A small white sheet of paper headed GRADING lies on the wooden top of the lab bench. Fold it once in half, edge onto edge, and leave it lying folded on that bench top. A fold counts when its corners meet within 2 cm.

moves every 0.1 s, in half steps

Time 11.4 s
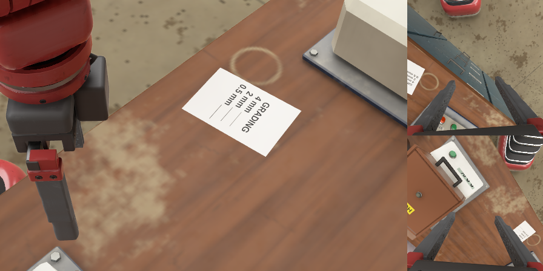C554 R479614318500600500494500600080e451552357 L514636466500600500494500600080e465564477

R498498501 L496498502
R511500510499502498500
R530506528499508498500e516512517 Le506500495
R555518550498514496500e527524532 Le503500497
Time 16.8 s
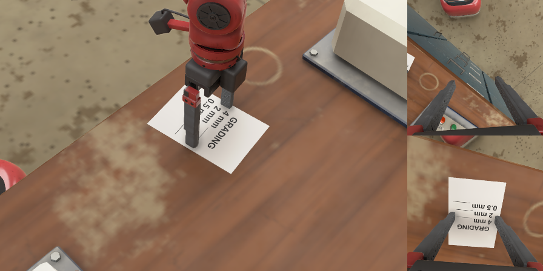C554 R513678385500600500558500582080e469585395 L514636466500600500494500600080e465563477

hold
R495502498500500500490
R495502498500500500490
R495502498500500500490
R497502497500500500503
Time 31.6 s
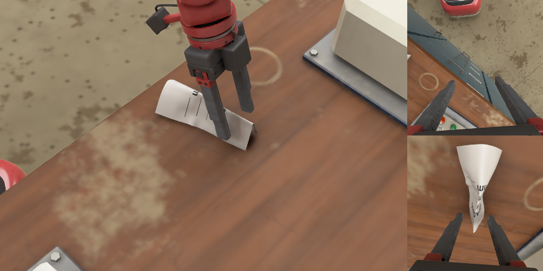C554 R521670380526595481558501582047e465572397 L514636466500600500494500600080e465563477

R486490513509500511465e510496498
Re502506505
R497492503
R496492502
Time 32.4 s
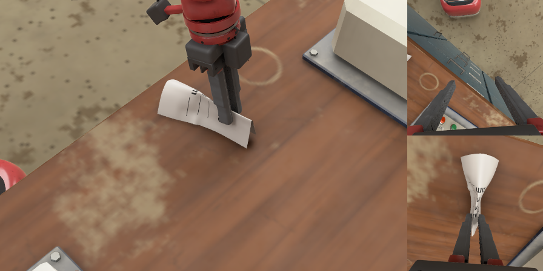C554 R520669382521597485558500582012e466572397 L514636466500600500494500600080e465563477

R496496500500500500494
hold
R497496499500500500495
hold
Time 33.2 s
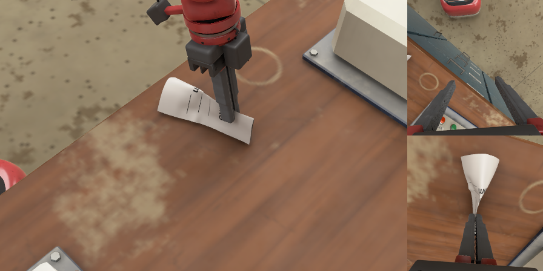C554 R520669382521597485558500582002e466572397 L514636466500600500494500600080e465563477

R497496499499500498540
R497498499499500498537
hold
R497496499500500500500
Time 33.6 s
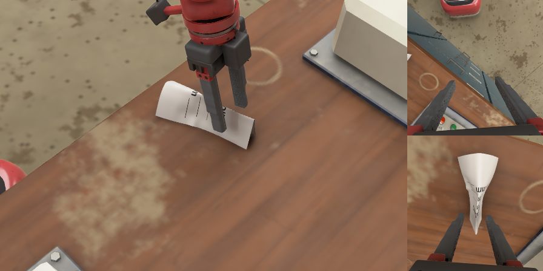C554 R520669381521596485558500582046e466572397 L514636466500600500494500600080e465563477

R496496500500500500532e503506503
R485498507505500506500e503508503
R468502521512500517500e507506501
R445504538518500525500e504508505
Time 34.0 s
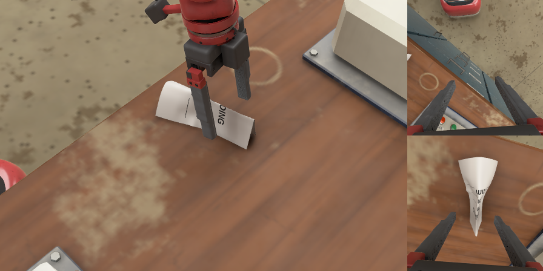C554 R518669383518598487558500582078e466572397 L514636466500600500494500600080e465563477

R425506553523500531500e499516512
R415510560521500528500e483526525
R415510560516500521500e471532537
R436506544e468526536
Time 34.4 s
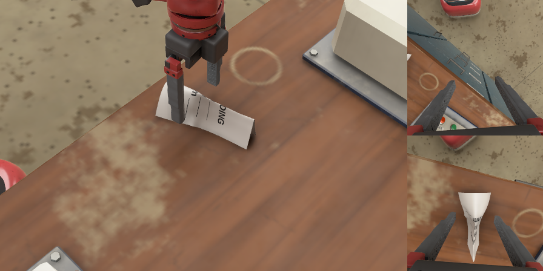C554 R506671391503600498558500582078e463574401 L514636466500600500494500600080e465563477

R460502524503500507500
hold
R494498501
L497498499
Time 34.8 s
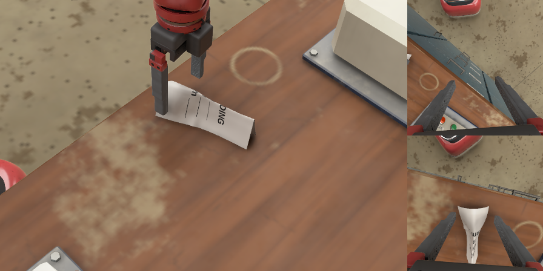C554 R502672395500600500558500582078e460576403 L514636466500600500494500600080e465563477

hold
hold
R497496499e498520510
Re493530514
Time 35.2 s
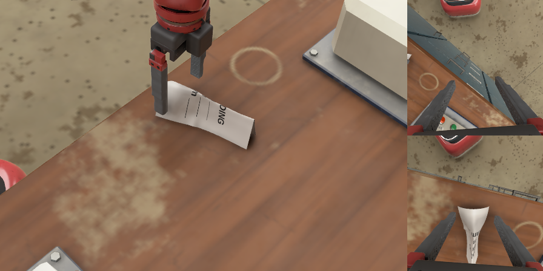C554 R502672395500600500558500582078e459577404 L514636466500600500494500600080e465563477

Re488544518
Re487548515 Le505496496
Re487550510 Le502504499
Re486548502
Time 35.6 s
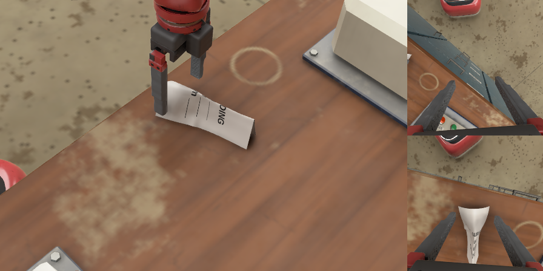C554 R502672394500600500558500581078e457583407 L514636466500600500494500600080e465563477

Re490544498 Le502502499
hold
Re494530492
R499498498e493536485
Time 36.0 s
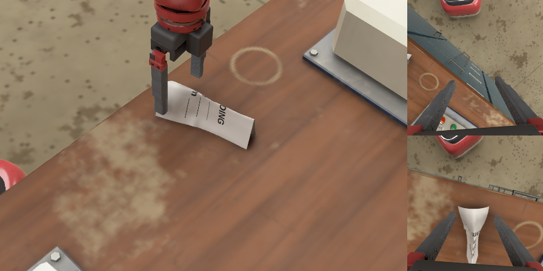C554 R501672395500600500558500582078e455589406 L514636466500600500494500600080e465563477

Re491548475
R496498502
Re495526485
hold
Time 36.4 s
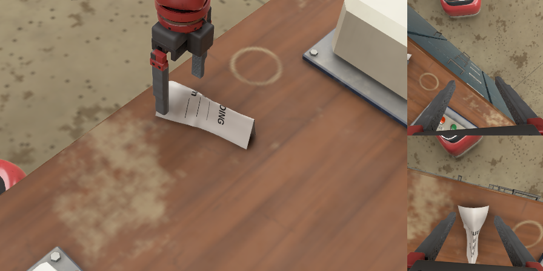C554 R502672394500600499558500582078e453595404 L514636466500600500494500600080e465563477

hold
hold
hold
R521484484498502490483e502526466
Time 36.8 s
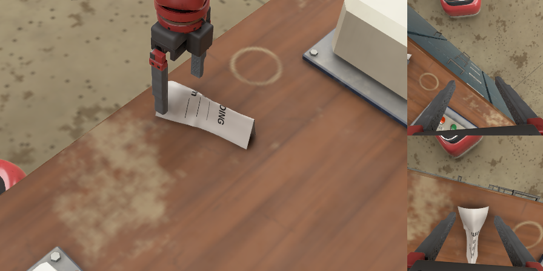C554 R502672395500600500558500582078e453595403 L514636466500600500494500600080e465563477

R521484484497500488500e492552433
R495500494494494492500e479574413
R472516506497490497500e478566427
R468520508497488497500e479548448
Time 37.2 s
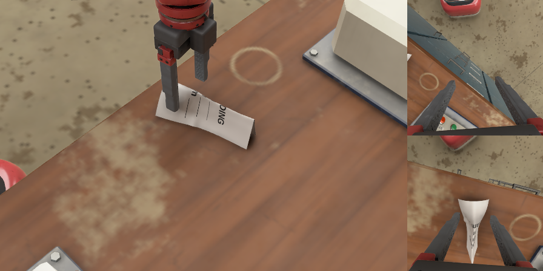C554 R504671393505600497556500583061e450604392 L514636466500600500494500600080e465563477

R479512503496490495486e484530468
R490504502e492518482
Re500514489
R496500502
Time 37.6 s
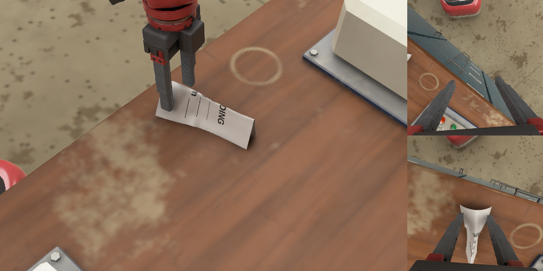C554 R501672394508600495553501585047e448608387 L514636466500600500494500600080e465563477

hold
hold
R497498499500500500488
R497496499
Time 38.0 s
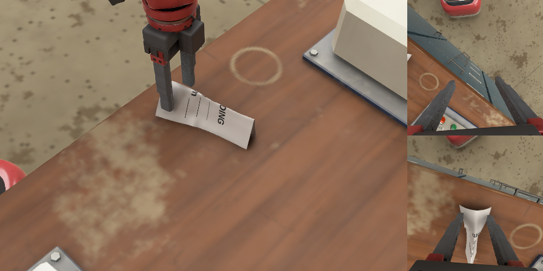C554 R501673394508600495553500585046e448609387 L514636466500600500494500600080e465563477

hold
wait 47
R497496499500500500490
R497496499500500500490e505508498
R497494499500500500490
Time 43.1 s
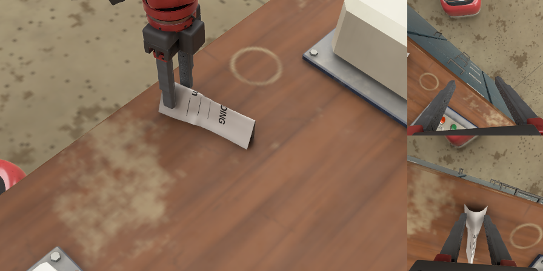C554 R501672394507600495553501585028e448609387 L514636466500600500494500600080e465563477

R497494499502502499490
R496492502502500499490
R498492501502500499490
R498492501500500500496
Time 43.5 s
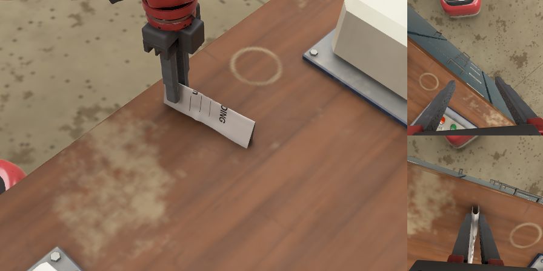C554 R501672394507600495553500585014e448609385 L514636466500600500494500600080e465563477

hold
hold
hold
R497498499500500500495
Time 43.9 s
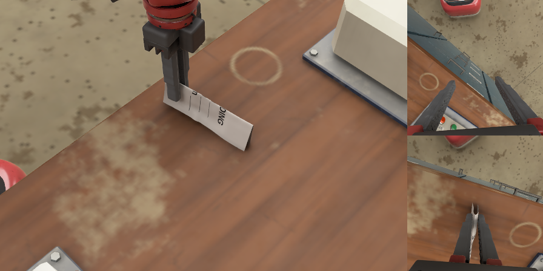C554 R501671394507600495553500585011e448609386 L514636466500600500494500600080e465563477

R497498499500500500495
hold
hold
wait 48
R498496501499500498540
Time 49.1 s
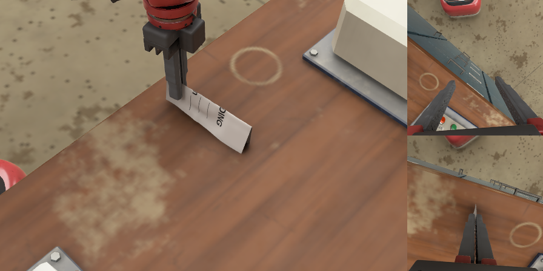C554 R501671394507600495553500585002e448609386 L514636466500600500494500600080e465563477

R498496501499500498540
R498496501500500500540
R496498500500500500531
hold
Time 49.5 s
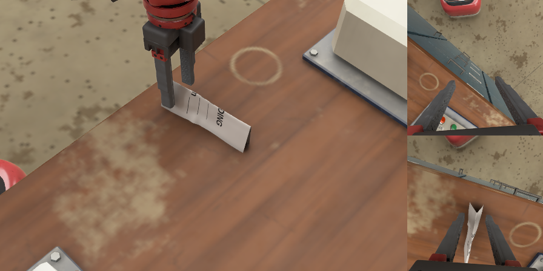C554 R501671394507600495553500585044e448609386 L514636466500600500494500600080e465563477

R497498499
R503496497499500498500
R517490490495500489500
R531486482490500483500
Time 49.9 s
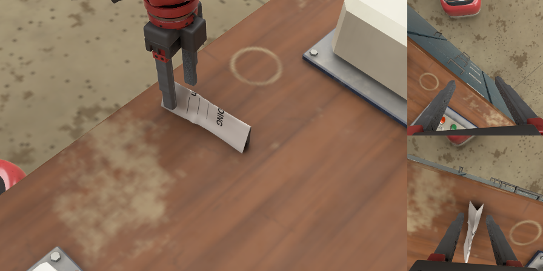C554 R503671393510599494553500585044e448609386 L514636466500600500494500600080e465563477

R541482475485500476500
R540482476486500478478e499516503
R528486483490500483500
R513490490496500491468
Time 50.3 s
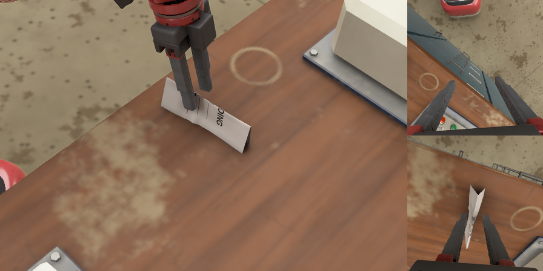C554 R509669389521597487553500585024e447611386 L514636466500600500494500600080e465563477

R503492497
hold
R498494501
R498496501499500498488
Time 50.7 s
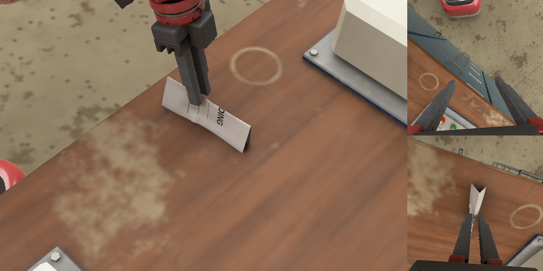C554 R509668389522597486553500585005e447611385 L514636466500600500494500600080e465563477

hold
hold
R497498499500500500500
hold
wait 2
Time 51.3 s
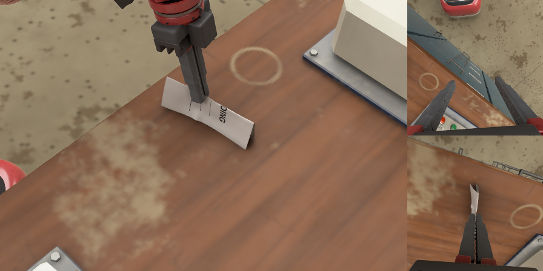C554 R509668389522597486553500585002e447611385 L514636466500600500494500600080e465563477

R497492499510500493500
R497488497520500487500
R495486494533500481500
R491488491540500478500
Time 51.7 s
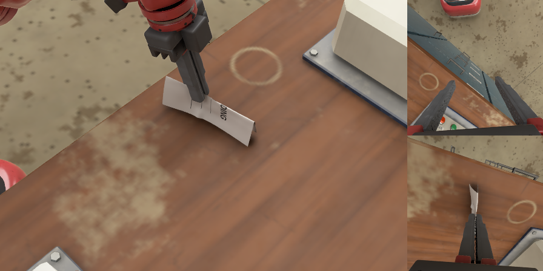C554 R509667389529596496553487584002e444612377 L514636466500600500494500600080e465563477

R491490491543500474500
R489492490545500473500
R488496488547500473500
R487500486547498473500
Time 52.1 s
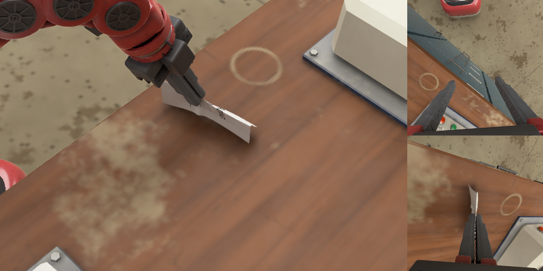C554 R508666387543589519549460578002e435617360 L514636466500600500494500600080e465563477

R486502484546498471500
R486508482546500471500
R487512480546500471500 L496498502
R487516482544500472500
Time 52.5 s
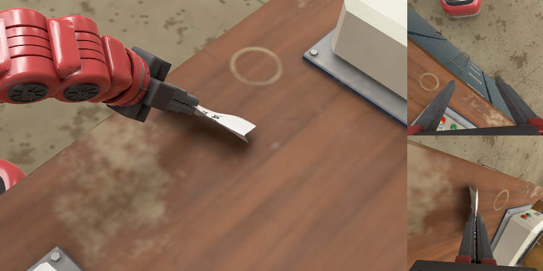C554 R506668384555573540540435565002e422627350 L514636466500600500494500600080e465563477

R487522480534502478500
R489524481523502483500
R490524487
R491522491505500496515
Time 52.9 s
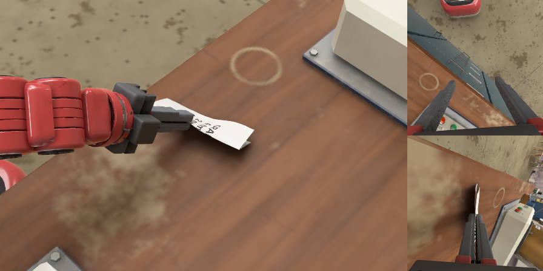C554 R504672381561562549534424555002e413637347 L514636466500600500494500600080e465563477

R494514496
hold
hold
R498500501498500501519
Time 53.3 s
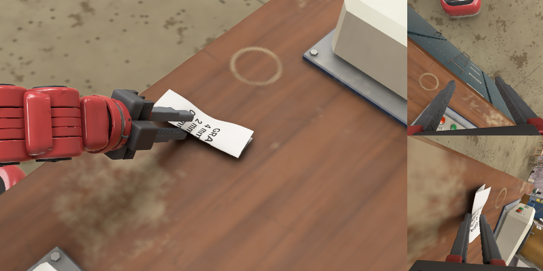C554 R504673381561562549534424555024e412638347 L514636466500600500494500600080e465563477

R498496501490500507500
R499494503478500514526
R499496503466500522500
R497504499459500527524e558436518
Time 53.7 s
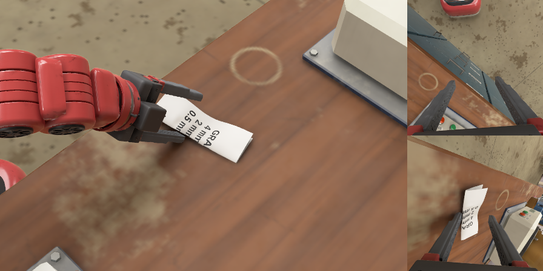C554 R505671383557571542538432563060e416633348 L514636467500600500494500600080e465563478

R497506497456502528500
R493512490455502531511 L497496497
R494510487458504528500 L496496495
R497512488461502526500 L497496497
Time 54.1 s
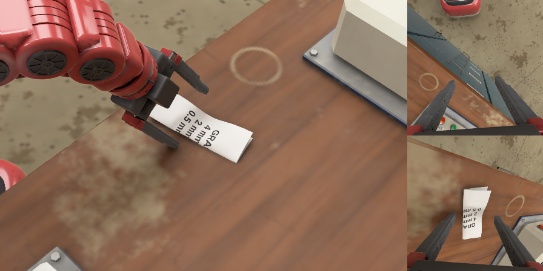C554 R505673383545587523547456576077e426624353 L513636466500600500494500600080e465563477

R499506494472502517500
R500500500 L498498501
hold
hold
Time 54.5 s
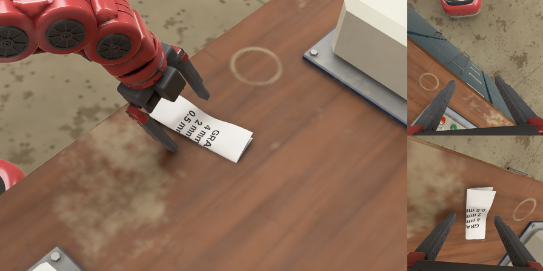C554 R505673382540591515550465579078e431621358 L514636466500600500494500600080e465563477

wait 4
R499496503 L496498502
hold
hold
R498498501
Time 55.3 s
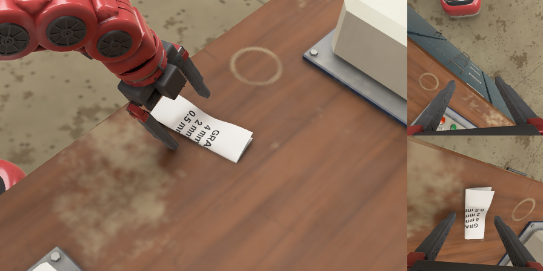C554 R505673383540591514550465579078e431621358 L514636466500600500494500600080e465563477

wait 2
R496486500492500501500
R494474501481500502500
R491460509470502502500
R483450516464502503500
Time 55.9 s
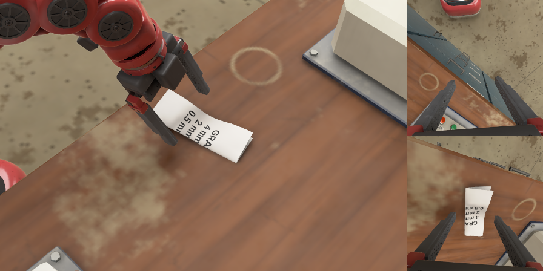C554 R505670383539592507550472582078e433618361 L514636466500600500494500600080e465563477

R474446529460504505500
R467442539459504505500
R464448542462504504500
R465458540469504503500
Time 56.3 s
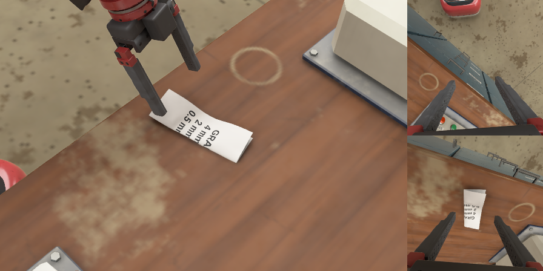C554 R501662389537592486552492585078e436612371 L514636466500600500494500600080e465563477

R474474529479502503500
hold
hold
R496498502
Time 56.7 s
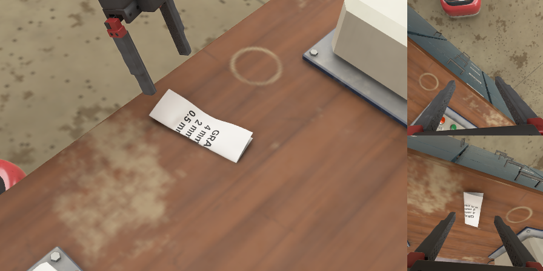C554 R498659392536590478553500585078e437611377 L514636466500600500494500600080e465563477

hold
hold
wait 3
R497500499
hold
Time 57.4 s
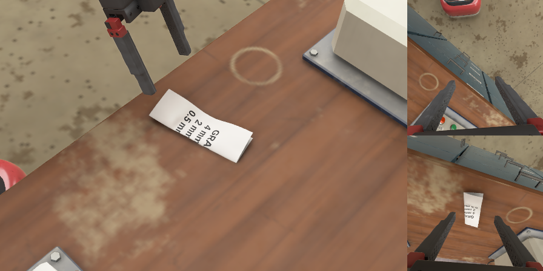C554 R498659392536591478553500585078e437610377 L514636466500600500494500600080e465563477

hold
hold
hold
hold
